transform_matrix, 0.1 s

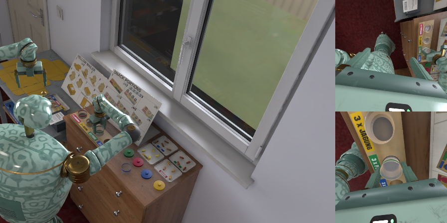R 500 -120 1007, -1 0 -100, 89 -46 -1, 55. L 340 175 1331, 0 0 -100, 61 -79 0, 110. Base. Camera -742 -743 2404, 74 15 -65, 32 -93 16
right matrix: 0.464 0.886 -0.007 0.500 0.886 -0.464 -0.002 -0.120 -0.005 -0.006 -1.000 1.007; gripper: 0.055
left matrix: 0.792 0.611 -0.002 0.340 0.611 -0.792 -0.002 0.175 -0.003 0.001 -1.000 1.331; gripper: 0.110
base: 0.000 0.000 0.000

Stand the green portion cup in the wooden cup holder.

right matrix: 0.466 0.885 -0.005 0.500 0.885 -0.466 0.000 -0.120 -0.002 -0.005 -1.000 0.997; gripper: 0.052
left matrix: 0.792 0.611 -0.001 0.339 0.611 -0.792 -0.002 0.175 -0.002 0.001 -1.000 1.331
